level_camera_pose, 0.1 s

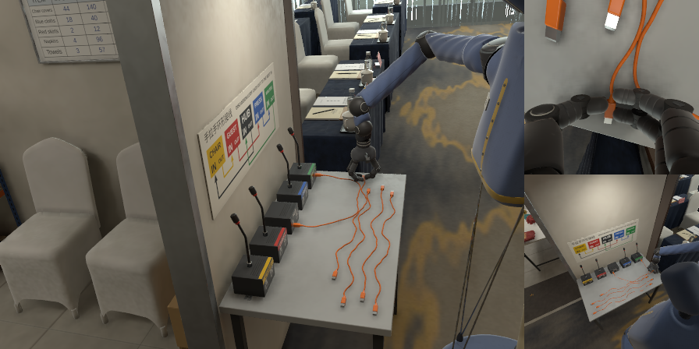R 360 1080 2004, 0 100 7, -100 0 0, 6, tips 0 -16 158, 15 11 159, -15 13 160. Base. Camera 1085, -5 45 89, 99 10 0
R590770751500600507400500500006t500500500i500500500m500500500 B500500500

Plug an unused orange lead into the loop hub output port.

R590770751500600507400500500000t500517489i500488493m500485492
